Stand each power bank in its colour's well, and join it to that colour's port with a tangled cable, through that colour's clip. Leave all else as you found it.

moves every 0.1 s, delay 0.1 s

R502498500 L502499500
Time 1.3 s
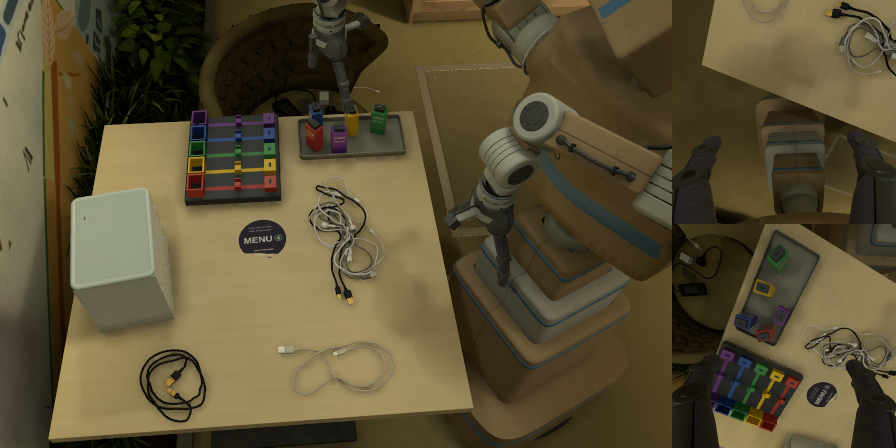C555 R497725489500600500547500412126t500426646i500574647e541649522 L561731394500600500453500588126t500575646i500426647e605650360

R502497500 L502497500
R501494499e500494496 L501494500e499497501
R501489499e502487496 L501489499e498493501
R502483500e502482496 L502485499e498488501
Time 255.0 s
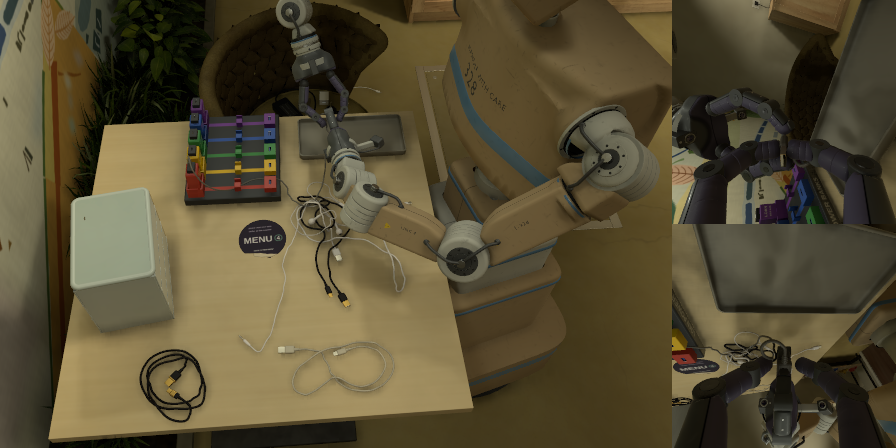C555 R498753493532576444595478524023t500480646i500519647e506679577 L498754492481522596526595483002t500510630i500491631e559741398

R502500499497500500500t500505500i500494500
R503501499494501499500
Rt500505500i500494500
Rt500505500i500494499
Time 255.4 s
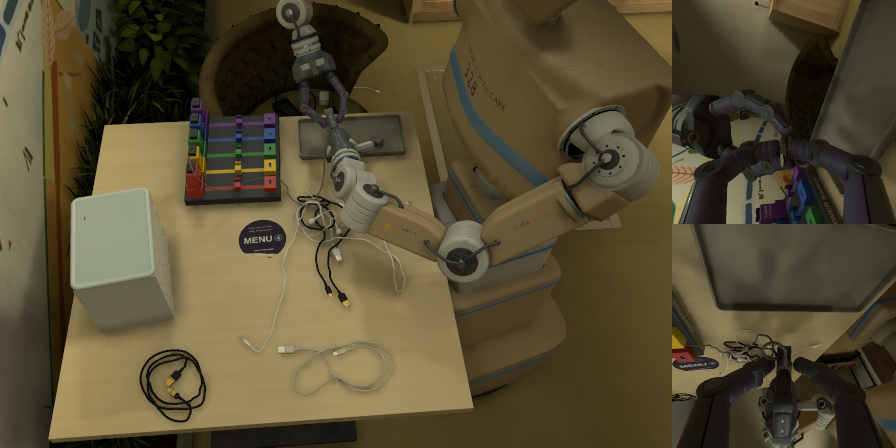C555 R498754492532574440595478524016t500484646i500516647e507681579 L498754492481522596526595483002t500510630i500491631e559741398

R501498499t500501500i500497499
Rt500516493i500475488
Rt500530482i500457471
Rt500539473i500448455
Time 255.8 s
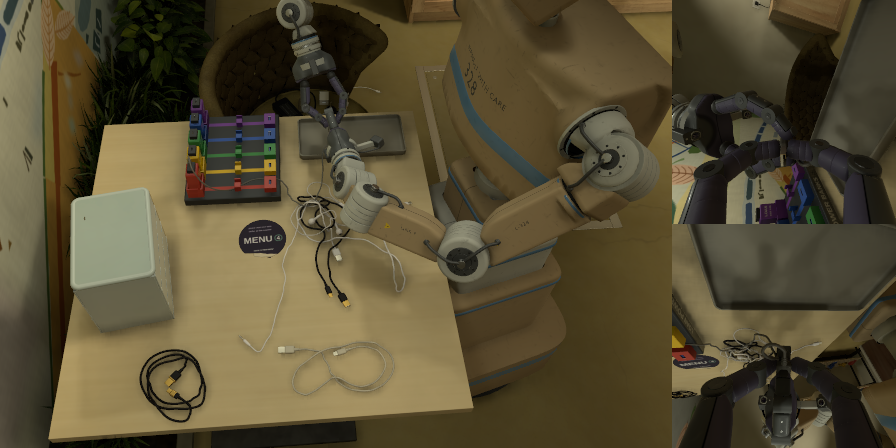C555 R498754492532573440595478524009t500487646i500512646e507682579 L498754492481522596526595483002t500510630i500491631e559741398

hold
Rt500537474
Ri500449456
Lt500484487i500527477
Lt500497496i500509492
Lt500507501i500494499
Lt500508501i500491499
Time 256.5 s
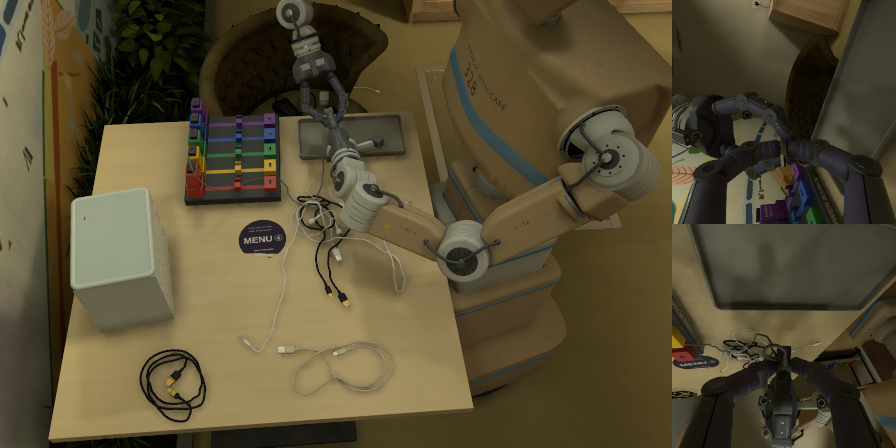C555 R498754492532573440595478524008t500488645i500512646e507682579 L498754492481522596526595483003t500510629i500491630e559741398

Lt500508501i500490500
Lt500504500
Lt500501500i500498501
Lt500499500i500501501
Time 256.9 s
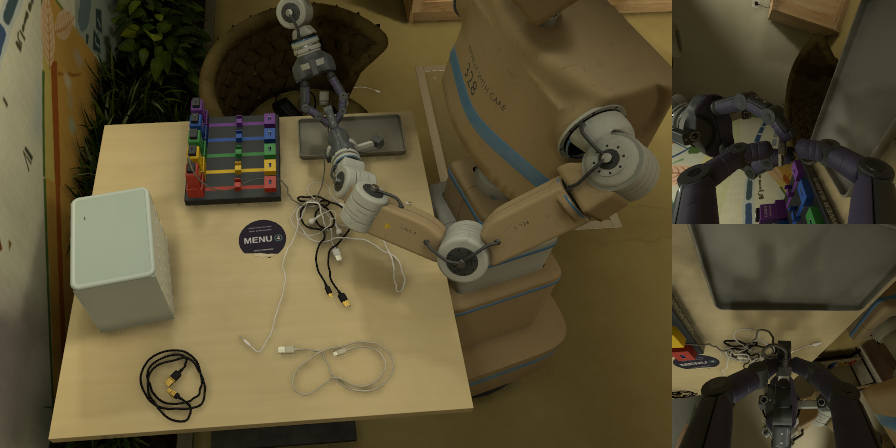C555 R498754492532573440595478524008t500488645i500513646e507682579 L498754492481523596526595483020t500518630i500482630e559741398

L502498498
L502498497
Re499508500
Re498516503
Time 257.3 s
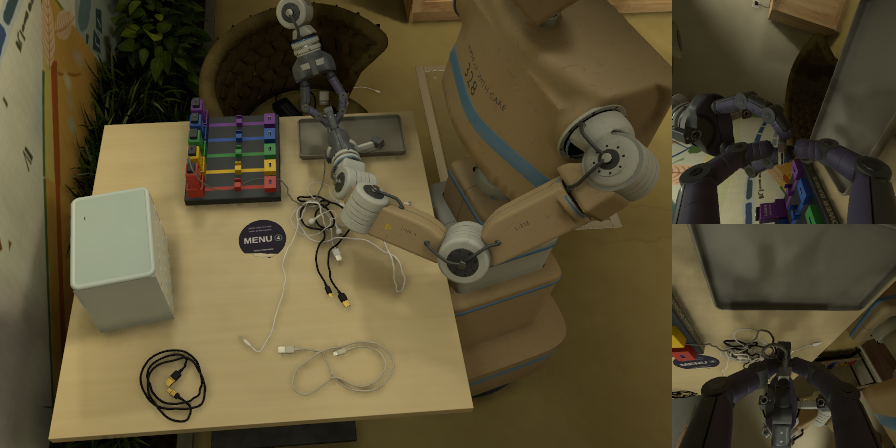C555 R498754492532573440595478524008t500488645i500513646e507682579 L498754491481523596526595483018t500518630i500483631e560741398

Re499520502
Re500519500
Re498519499
Re498519498
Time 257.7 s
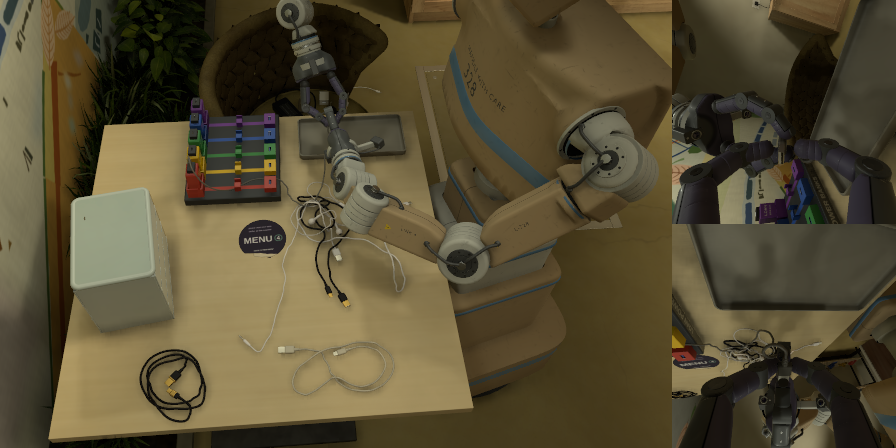C555 R498754492532573440595478524008t500488645i500513646e507689580 L498754492481523596526595483018t500518630i500483631e559742398

Re500520498
Re499519497
Re499518496
Re499518495 L502497498
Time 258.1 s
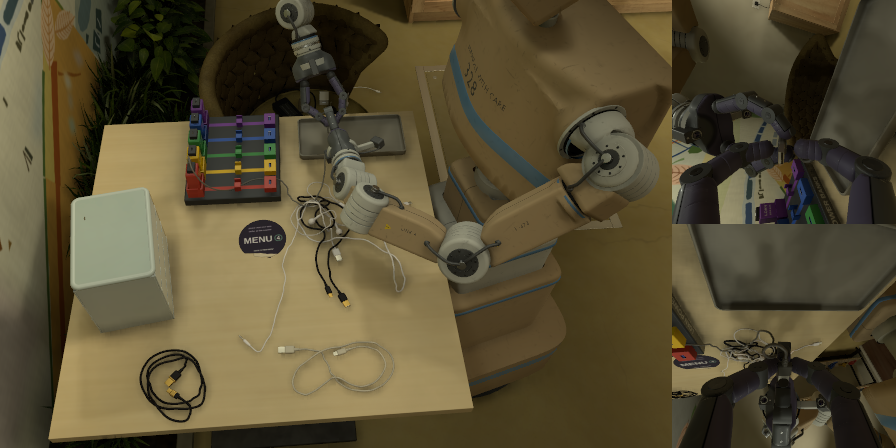C555 R498754493532573440595478524008t500488645i500513646e507697580 L498754491481522596526595483018t500518630i500483631e559741398

R501499501 L503496491
R501499502 L505495483
R499500504499499502500 L508492473
R497501505498498504500 L510490464
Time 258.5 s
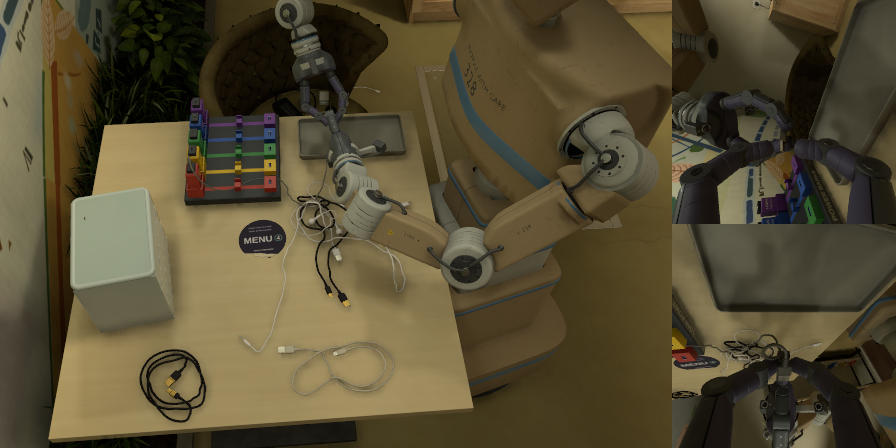C555 R498754493532573439595479524008t500488645i500513646e507702580 L499753486481523596526595483018t500518630i500483631e560742395

R493502498497495510500 L511489458
R489502490496492517500 L512488454
R487500480495489524500 L512488453500501500500
R486499473494487528500 L511488456
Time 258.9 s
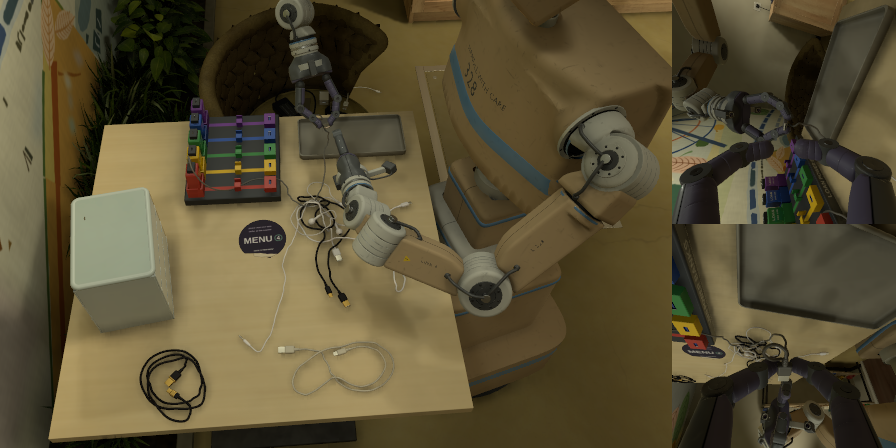C555 R493755491524575439594498534008t500488645i500513646e508702580 L503749467481523595526595483018t500518630i500483631e566742382

R485498470494486529500 L509490466
R485497469494487529500 L506493477
R486496470494488530500 L503496488
R487495470495488531500
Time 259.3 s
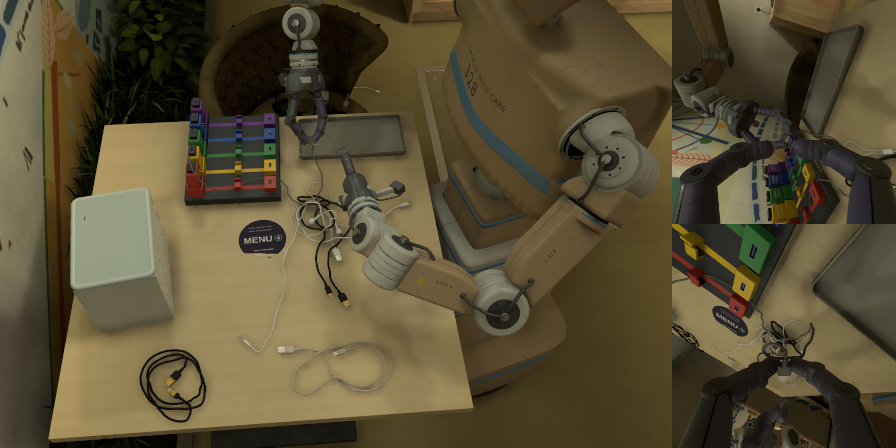C555 R485755478503576435577539551008t500488645i500513646e504703574 L506745454481523595526595482018t500518630i500483631e569740372

R486494469497489532500
R487494469498490531500
R487495470499491531500
R486495471500493532500
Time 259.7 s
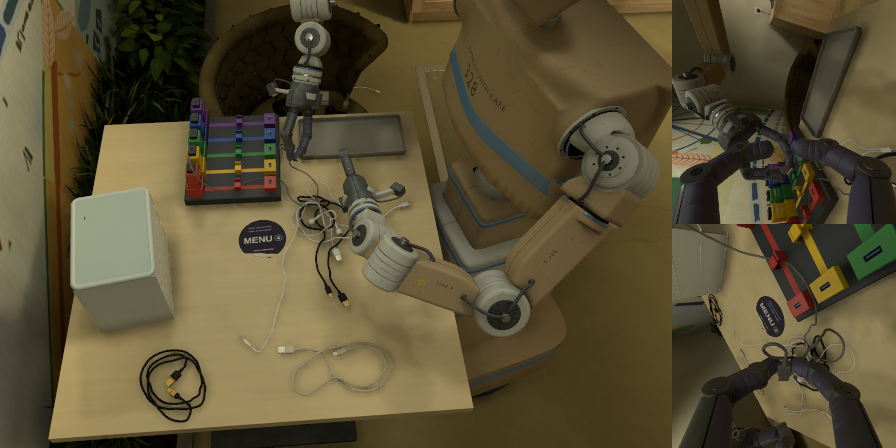C555 R478753465480570432541569560008t500488645i500513646e501705567 L506745454481523596526595483018t500518630i500483631e569740372

R486494474502495533500
R487494476504497533500
R488494480507499532500
R488495484509501532500
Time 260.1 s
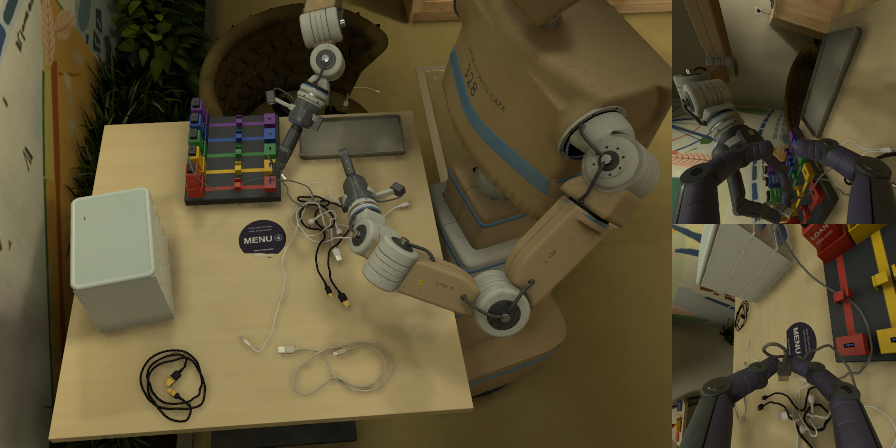C555 R471751455457560433504576565008t500488645i500513646e499709558 L506745454481523596526595482018t500518630i500483631e569740372

R489498490512504530500
R491502497515507527500
R494504504519510524500
R497505510521512522500
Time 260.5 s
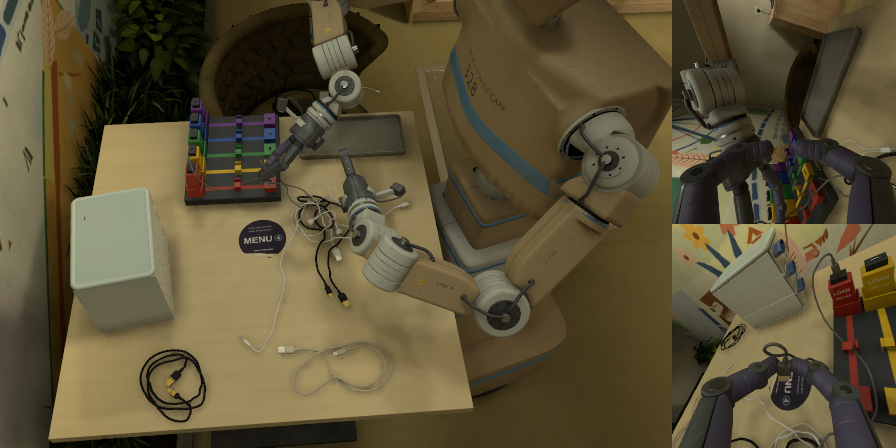C555 R464751451427546449477553581008t500488645i500513646e497713547 L506745454481523596526595483018t500518630i500483631e569740372

R501506514524513519500
R504507518525514514500e519542474
R507510519523514509500
R507512516518511507500
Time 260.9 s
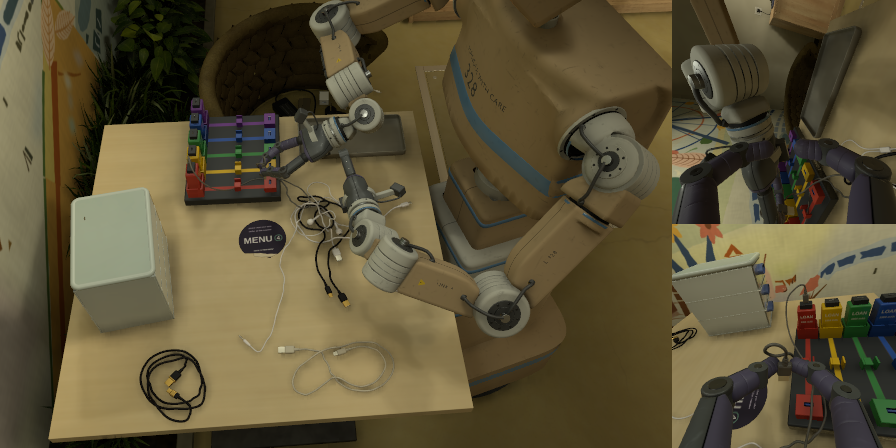C555 R464754459411540480485516598008t500488645i500513646e502725534 L506745454481523596526595483018t500518630i500483631e569740372

R505514511512507504500
R503515506506504502500
R501513503
R501509501
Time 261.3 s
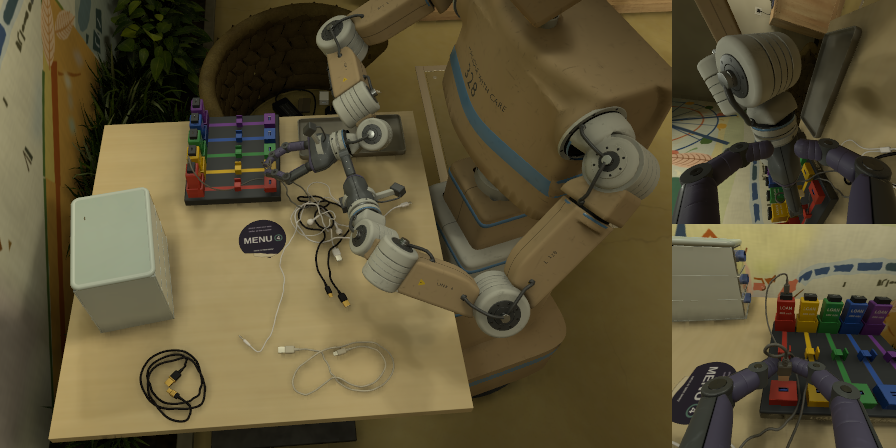C555 R466761463407537495494500600008t500488645i500513646e505731529 L506745454481523596526595483018t500518630i500483631e569740372

hold
R501500501
hold
hold
R501500500
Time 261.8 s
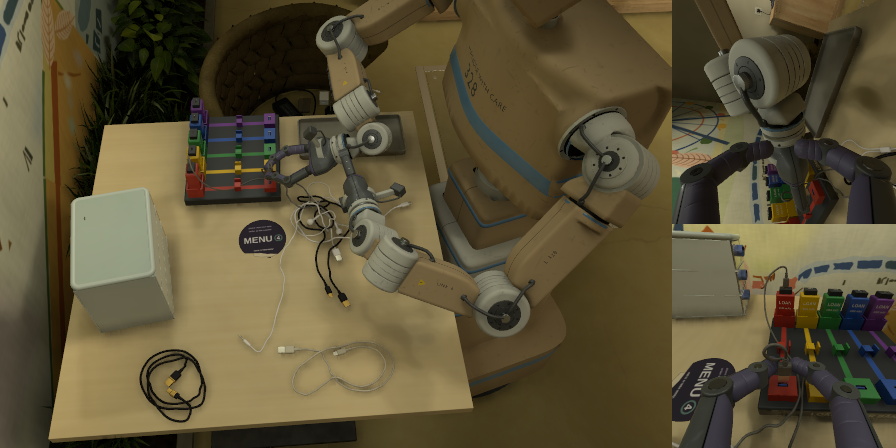C555 R466763463407537495494500600008t500488645i500513646e505731528 L506745454481523596526595483018t500518630i500483631e569740372

R501502500
R501503500501500501500
R501503500
hold
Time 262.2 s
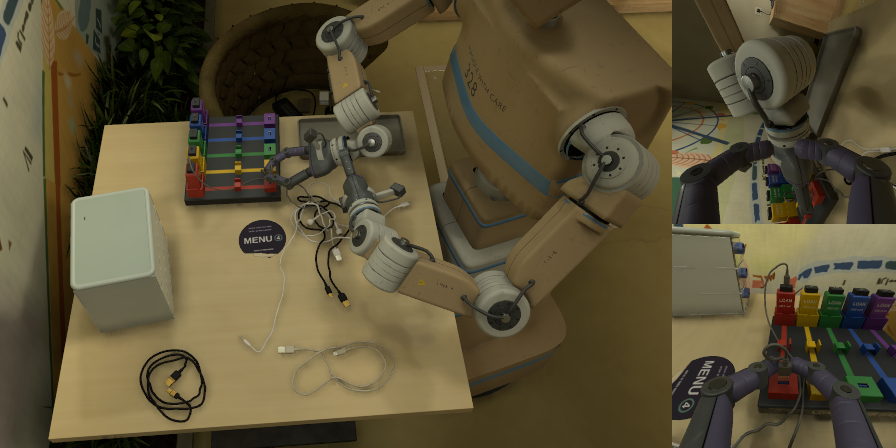C555 R466764463407537495494499600008t500488645i500513646e505730528 L506745454481523596526595483018t500518630i500483631e569740372

hold
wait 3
R501499502
hold
hold
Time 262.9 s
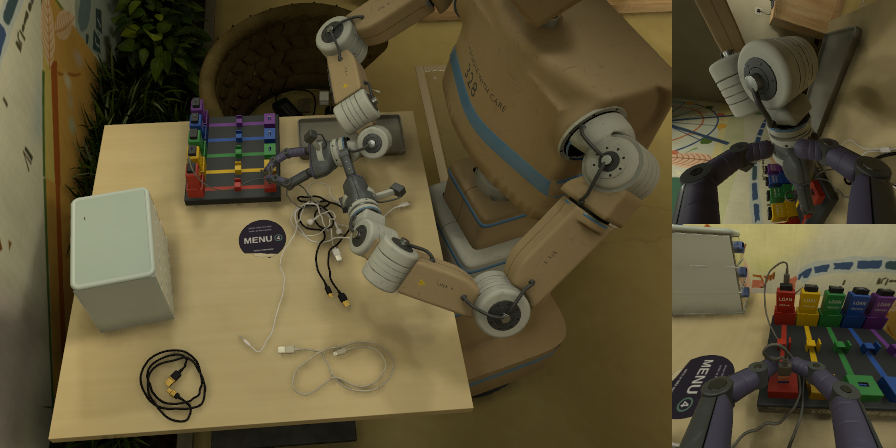C555 R466765463407537495494499600008t500488645i500513646e505730527 L506745454481523596526595483018t500518630i500483631e569740372

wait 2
R501499501
R501500501
R501501500
R501501500
R501501501
